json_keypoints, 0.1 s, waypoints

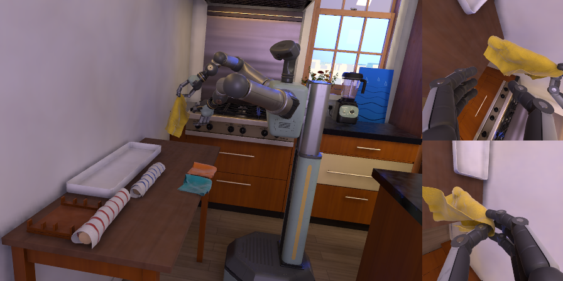R 643 -61 320, 72 15 -68, 66 15 74, 0, tips 0 -7 145, 23 -3 144, 0 9 149, -23 -3 144. L 518 42 218, 57 -55 -61, 44 -42 79, 56, tips 0 38 145, 23 -36 147, 0 -36 147, -23 -36 146. Base. Camera 232 1675 545, 11 -96 -27, -99 -14 8
{"right": {"points": [556.8, -79.6, 401.0, 636.7, -62.8, 312.5, 649.9, -59.8, 327.2], "thumb": [0.0, -7.3, 145.2], "index": [23.0, -2.8, 144.1], "middle": [0.0, 8.6, 149.2], "ring": [-23.0, -3.0, 143.9]}, "left": {"points": [448.7, 107.6, 291.1, 534.1, 25.6, 248.2, 501.0, 57.9, 187.9], "thumb": [0.0, 37.7, 145.1], "index": [23.0, -36.1, 147.0], "middle": [0.0, -36.0, 146.9], "ring": [-23.0, -35.5, 146.4]}, "base": [0.0, 0.0, 0.000]}

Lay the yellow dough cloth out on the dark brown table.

{"right": {"points": [557.1, -79.5, 400.9, 637.0, -62.6, 312.3, 650.2, -59.6, 327.1], "thumb": [0.0, 4.6, 139.2], "index": [23.0, -2.5, 144.3], "middle": [0.0, -4.7, 144.3], "ring": [-23.0, -3.4, 143.7]}, "left": {"points": [450.7, 106.4, 291.2, 536.2, 24.3, 248.5, 502.8, 56.8, 187.8], "thumb": [0.0, 38.0, 145.0], "index": [23.0, -36.5, 147.0], "middle": [0.0, -36.4, 147.0], "ring": [-23.0, -35.6, 146.3]}, "base": [-0.1, 0.2, 0.000]}
